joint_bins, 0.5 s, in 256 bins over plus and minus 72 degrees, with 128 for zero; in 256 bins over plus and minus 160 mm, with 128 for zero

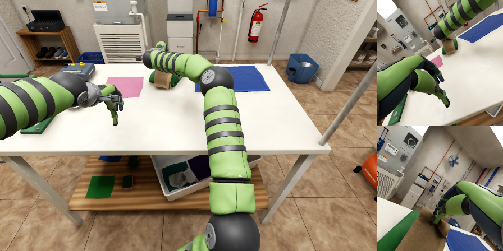R joints 36 46 36 62 -130 55 96, 833 -692 781, 37 -55 -75, 42 -62 66, 4, tips 16 26 147, 23 45 145, 5 44 144. L joints -39 37 11 89 -44 26 30, 569 -249 803, 14 -14 -98, -69 69 -20, 47, tips 15 -10 147, 23 -71 144, 6 -72 144. Torso joints 337. Camera 31 -61 1235, 51 -52 -69, -71 -70 0

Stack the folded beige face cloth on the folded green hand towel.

126 143 122 107 113 119 136 1 128 128 128 128 128 128 128 128 128 128 128 128 128 128 128 128 101 128 128 128 128 128 128 128 128 128 128
